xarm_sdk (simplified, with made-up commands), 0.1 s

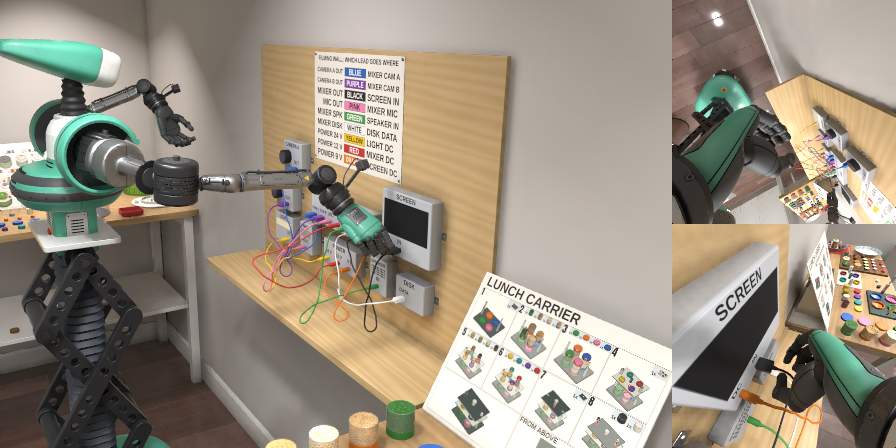R 547 -641 236, 53 10 -84, 3 -99 -11, 7, tips 18 31 107, 18 63 108, 7 43 74, -10 40 66, -21 39 59. L 406 253 408, 35 -91 -21, -10 -25 96, 20, tips 15 -29 124, 21 -64 125, 4 -65 125, -12 -65 122, -28 -67 109. Base. Camera -338 -1877 737, 50 82 -28, 85 -52 1
right.set_servo_cartesian([547.2, -640.8, 236.4, -172.9, -31.7, -2.1])
right.set_gripper_position(62)
right.move_thumb(17.8, 31.0, 106.6)
right.move_index(18.1, 63.0, 107.8)
right.move_middle(6.6, 43.1, 73.9)
right.move_ring(-9.8, 40.0, 65.7)
right.move_little(-21.4, 39.2, 59.4)
left.set_servo_cartesian([405.7, 253.3, 407.9, 102.1, -10.3, 19.0])
left.set_gripper_position(177)
left.move_thumb(14.5, -29.2, 124.0)
left.move_index(21.0, -63.9, 124.9)
left.move_middle(4.1, -64.6, 125.1)
left.move_ring(-12.5, -64.6, 121.7)
left.move_little(-27.7, -67.4, 109.2)
base.move(0.0, 0.0, 0.0)

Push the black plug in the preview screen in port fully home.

right.set_servo_cartesian([554.7, -641.7, 226.0, -172.2, -31.2, -2.5])
right.move_thumb(17.9, 30.8, 106.6)
right.move_index(18.1, 63.1, 107.7)
right.move_middle(6.6, 43.2, 74.0)
right.move_ring(-9.9, 40.8, 65.2)
right.move_little(-21.3, 39.2, 59.5)
left.set_servo_cartesian([406.3, 253.2, 407.8, 102.1, -10.2, 19.0])
left.set_gripper_position(180)
left.move_thumb(14.6, -29.0, 124.0)
left.move_index(21.0, -64.0, 124.9)
left.move_little(-27.6, -67.2, 109.2)
base.move(-0.1, 0.1, 0.0)
